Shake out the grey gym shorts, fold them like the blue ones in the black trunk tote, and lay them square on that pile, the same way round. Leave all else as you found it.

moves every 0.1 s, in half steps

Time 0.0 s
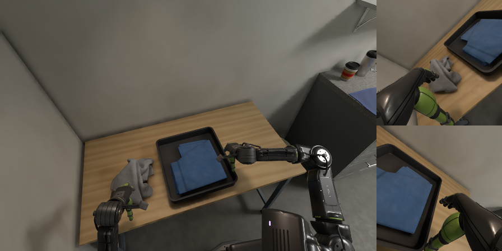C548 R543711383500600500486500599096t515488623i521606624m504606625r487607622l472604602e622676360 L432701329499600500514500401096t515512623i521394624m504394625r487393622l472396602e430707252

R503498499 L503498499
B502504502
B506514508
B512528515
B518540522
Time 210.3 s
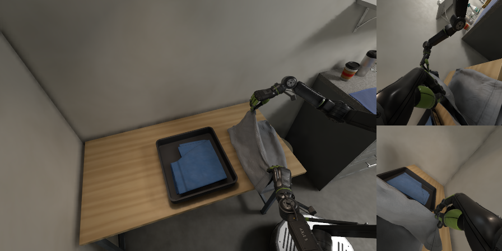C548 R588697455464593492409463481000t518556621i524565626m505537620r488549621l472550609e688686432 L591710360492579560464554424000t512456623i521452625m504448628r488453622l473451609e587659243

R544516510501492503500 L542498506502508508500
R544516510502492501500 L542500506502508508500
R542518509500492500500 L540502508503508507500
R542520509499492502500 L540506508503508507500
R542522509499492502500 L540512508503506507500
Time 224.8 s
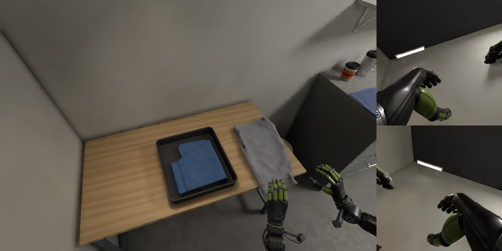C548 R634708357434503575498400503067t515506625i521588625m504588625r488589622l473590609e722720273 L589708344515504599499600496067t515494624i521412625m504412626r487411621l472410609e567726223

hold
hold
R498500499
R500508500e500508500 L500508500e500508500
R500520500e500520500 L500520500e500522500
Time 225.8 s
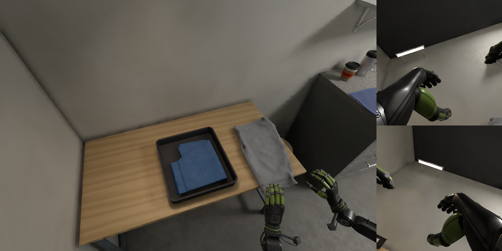C548 R634720357434503575498400503067t515506625i521588625m504588625r488589622l473590609e722731273 L589720344515504599499600497067t515494624i521412625m504412626r487411621l472410609e567737223

R499542502e500542500 L499544502e500542500
R499540502e500542500 L500542500e500542500
R499536502e500542500 L500536500e500542500
R500538500e501542498 L499538502e500542500
R500542500e501542498 L497542501e500542500
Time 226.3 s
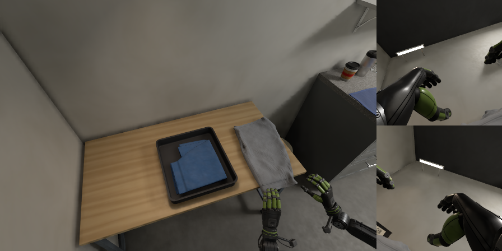C548 R634730357434503575498400503067t515506625i521588625m504588625r488589622l473590609e722743273 L589731344515504599499600497067t515494624i521412625m504412626r487411621l472410609e567749223

R499542502e500542500 L497542501e500542500
R499540502e500542500 L499540502e500542500
R499540502e500542500 L499540502e500542500
R500542500e500542500 L500542500e500542500
R499542502e500542500 L500542500e500542500
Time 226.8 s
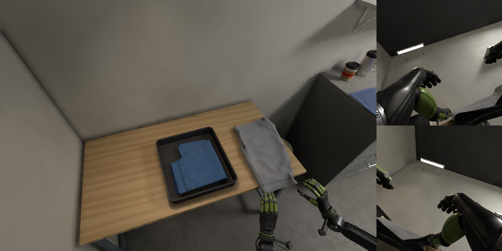C548 R634742357434503575498400503067t515506625i521588625m504588625r488589622l473590609e722754273 L589742344515504599499600497067t515494624i521412625m504412626r487411621l472410609e567760223

R499540502e500542500 L499540502e500542500
R499536502e500542500 L499538502e500542500
R499532502e501540498 L499532502e500542500
R499522502e501532498 L499522502e500534500
R500510500 L499510502
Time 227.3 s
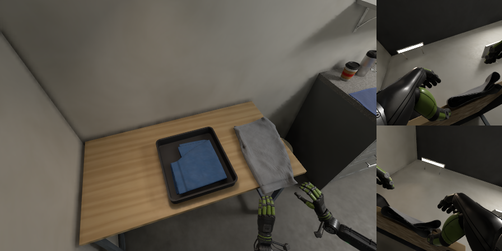C548 R634752357434503575498400503067t515506625i521588625m504588625r488589622l473590609e722765273 L589753344515504599499600496067t515494624i521412625m504412626r487411621l472410609e567771223

hold
hold
hold
hold
R498502503t500496500i500504500m500504500r500504500l500503499 L501502503t500504500i500497500m500497500r500497500l500496499
R495506504t500492500i500508500m500508500r500508500l500507497 L501504506t500508500i500492500m500492500r500492500l500493497
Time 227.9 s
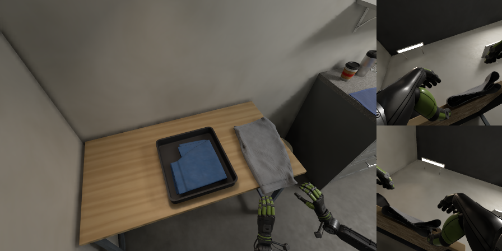C548 R634753357434503575498400503069t515505625i521589625m504589625r488590622l473591609e722765273 L589753344515504599499600496068t515495625i521411625m504411626r487411621l472409609e568771223

R494510505 L503506509
R492512509 L504508512
R488510511 L506508516500502500500
R487508513l499502499 L506504519
R488504514 L505502521
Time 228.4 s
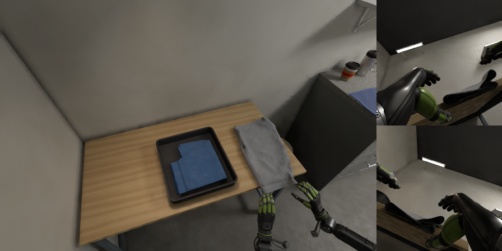C548 R632755359434503575498400503083t515498625i521595625m504596625r488597622l473595607e720767275 L590755347516503599499600497083t515502624i521404625m504404626r487404621l472403606e568772227

R487500515 L504502522
R485498519 L506500523
R483500522 L506500526
R483500525 L507500529
R483500525 L506500531
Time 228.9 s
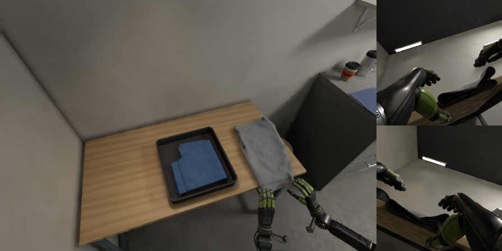C548 R628755364434503575498400503083t515498625i521596625m504596625r488597622l473594607e715768280 L592755354516503599499600497083t515502624i521404625m504404626r487403621l472403606e570774233

R480498525 L505500532
R480500525 L506498531499500497500
R485498519 L506498523
R491498513 L503500514500500500500
L500500507
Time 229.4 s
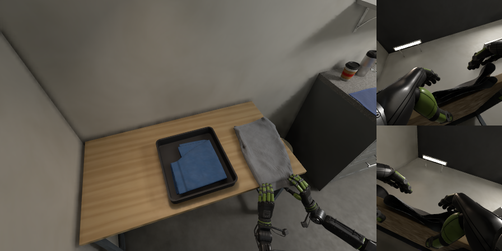C548 R624755370434503575498400503083t515498625i521596625m504596625r488597622l473594607e711770284 L594755361516503599500600496083t515502624i521404625m504404626r487403621l472403606e571775240

R499500502
hold
hold
R500498500t500504500i500494500m500495500r500496500l500494502 L498498499t500495500i500505500m500504500r500505500l500511503
R500496500 L498496499l500513503
Rt500504500i500495500m500495500r500496500l500494501 L500496500i500505500m500504500r500506500l500512502
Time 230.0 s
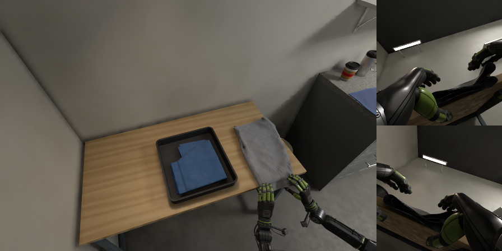C548 R624755370434503575498400503076t515501625i521591625m504592625r488594622l473587610e711770284 L594754361516503599500600497076t515499625i521408625m504407626r487407621l472412609e571775240

R499496502t500504500i500494500m500495500r500496500l499499500 L500496500t500496500i500505500m500505500r500505500l500507501
R497496501t500504500i500494500m500495500r500496500l499501499 L500494500t500496500i500505500r500505500l500506500
R497494501i500495500m500495500r500496500l499502499 Lt500496500i500505500m500505500r500505500l500505500
Rt500504500i500495500m500495500r500495500l499503498 L499496502t500496500i500505500m500505500r500505500l500504500
R500496500t500504500i500495500m500495500r500495500l499503498 L499496502t500496500i500505500m500505500r500505500l500505500
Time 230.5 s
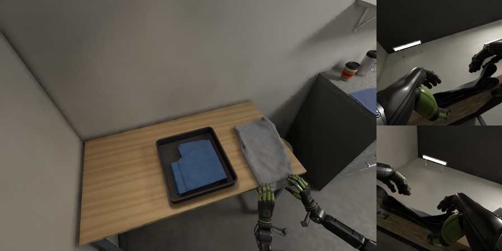C548 R623754370434503575498400503064t515505625i521583625m504585625r488588622l473582611e711770284 L594754361516503599500600497064t515493625i521415625m504414626r487415621l472422609e571775240

R500496500t500504500i500495500m500495500r500495500l499508498 L499496502t500496500i500505500m500505500r500505500l500505500
R500496500t500504500i500495500m500495500r500495500 L500496500t500496500i500505500m500505500r500505500l500505500
R500496500t500504500i500495500m500495500r500495500 L500496500t500495500i500505500m500505500r500505500l500505500
R500496500t500504500i500495500m500495500r500495500 L500496500t500495500i500505500m500506500r500505500l500505500
R499496502t500504500i500495500m500495500r500495500 L499496502t500495500i500505500m500506500r500505500l500505500
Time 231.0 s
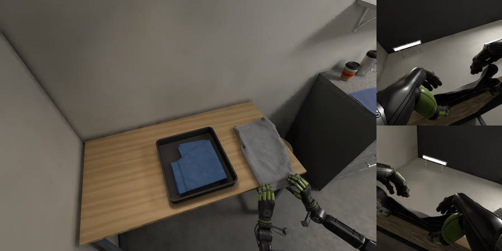C548 R623753370434503575498400503051t515511625i521576625m504578625r488581622l472590609e711770284 L594753361516503599500600497051t515488625i521422625m504421626r487422621l472429609e571775240

R499496502t500504500i500495500m500495500r500495500 L497496501t500495500i500505500m500506500r500505500l500505500
R499494502t500505500i500495500m500495500r500495500 L497496501t500495500i500505500m500506500r500505500l500505500
Ri500495500m500495500r500495500 L500496500t500495500i500505500m500506500r500505500l501505500
R500496500t499505500i500495500m500495500r500495500 L500494500t500495500i500505500m500506500r500505500l501505500
R500496500t499505500i500495500m500495500r500495500 Lt500495500i500505500m500506500r500505500l500505500
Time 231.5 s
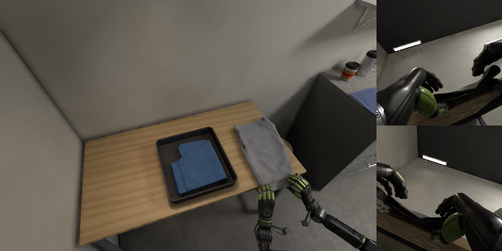C548 R623752370434503575498400503038t516517625i521568625m504570625r488573622l472590609e711770284 L594752361516503599500600497035t515480625i521430625m504430626r487430621l472437609e571775240

Rt500505500i500495500m500495500r500495500 Lt499495500i500505500m500506500r500505500l500505500
Rt500505500i500495500m500495500r500495500 Lt499494500i500505500m500506500r500505500l500505500
Rt500505500i500495500m500495500r500495500 Lt500494500i500505500m500506500r500505500l500505500
Rt500506500i500495500m500495500r500495500 Lt500494500i500505500m500506499r500505500l500505500
Rt500506500i500495500m500495500r500494500 Lt500494500i500505500m500506499r500505500l500505500
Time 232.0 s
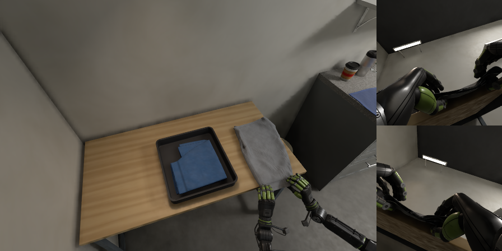C548 R623752370434503575498400503021t515524625i521560625m504562625r488564622l472590609e711770284 L594751361516503599500600497017t515472625i521439625m504441626r487438621l472446609e571775240

Rt500506500i500495500m500495500r500494500 Lt500494500i500505500m500506500r500505500l500505500
Rt500506500i500495500m500495500r500494500 Lt500494500i500505500m500505500r500505500
Rt500506500i500494500m500494500r500494500 Lt500494500i500505500m500505500r500505500
Rt499507499i500494499m500494499r500494500 Lt500494500i500506500m500506500r500505500
Rt499508499i500493499m500494499r500494499 Lt500493499i500506499m500506499r500505500
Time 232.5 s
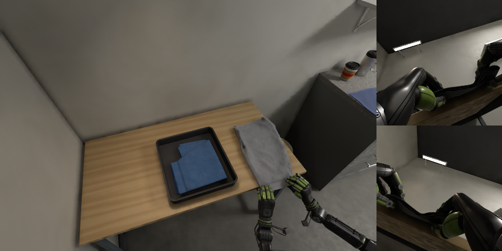C548 R623752370434503575498400503009t515530625i521554626m504555626r488556622l472590609e711770284 L594751361516503599500600497004t515465625i521445626m504447626r487446622l472451609e571775240

Rt500508499i500493498m500494499r500494499 Lt500491499i500507499m500507499r500505500
Rt500503499m500494499r500494500 Lt500493498i500504499m500503498r500506500
Ri500497499m500494499 Lt502476492i499512496m500508496
Rt502521493i498490496m500495497r500496500 Lt504459480i498522490m501513492
Rt504538484i497481492m501492495l500499500 Lt507450471i497528486m502517491
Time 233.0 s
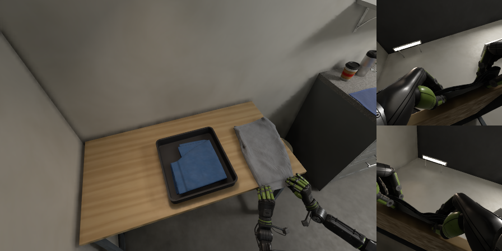C548 R623752370434503575498400503006t515529625i522551626m504551626r488549622l472590609e711770284 L594751361516503599500600497002t515465626i521448626m503448627r487452622l472451609e571775240

Rt507548473i497474486m501488492l500498501
Rt507545474
Rl500498501 Lt507451470
Li497528485m503518490
Ri497473486l501500500
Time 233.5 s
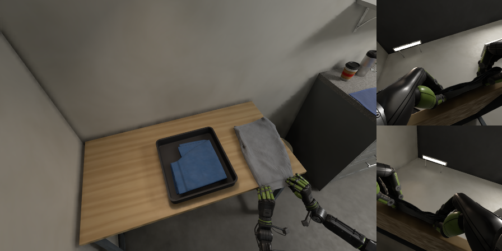C548 R623752370434503575498400503000t514536624i521551626m504551626r488548622l472587610e711770284 L594751361516503599500600497000t515463626i521448626m503448627r487453622l472451609e571775240

R500494500 L499494502
R500484500m501486493e501486498 L499484502e497486501
R500474500t507544474e500472500 L500472500e498472499
R499462502e500460500 L500462500e500462500
R499454502t507545474i497472485e500458500 L500456500e500458500
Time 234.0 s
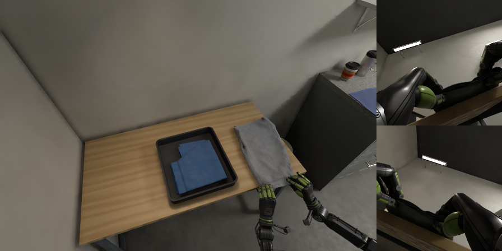C548 R623748370434503575498400503000t514536624i521551626m502550625r488547622l473588610e711765284 L594747361516503599500600497000t515463626i521448626m503448627r487453622l472451609e571770240

R500444500e501456498 L497446501e500458500
R501448498e501458498 L498448499e500458500
R500456500e501458498 L498456499e500460500
R500458500e500458500 L500460500e500460500
R498456499e500458500 L500458500e500458500
